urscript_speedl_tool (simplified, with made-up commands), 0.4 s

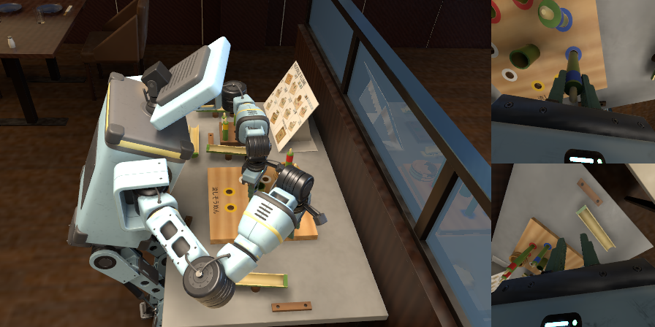R 179 873 761, 12 98 14, -51 18 -84, 26. L 80 1015 1056, -1 100 0, -43 0 -91, 25. Base. Camera 1193, 3 64 77, 100 -5 0

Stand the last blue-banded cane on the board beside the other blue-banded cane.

right: speedl(in_tool([0.000, 0.000, 0.000, 0.00, 0.00, 0.00]), a=5)
right: rq_move(195)
left: speedl(in_tool([-0.002, 0.000, 0.064, 0.00, 0.00, 0.00]), a=5)
left: rq_move(255)
set_base([0.000, 0.000, 0.000])
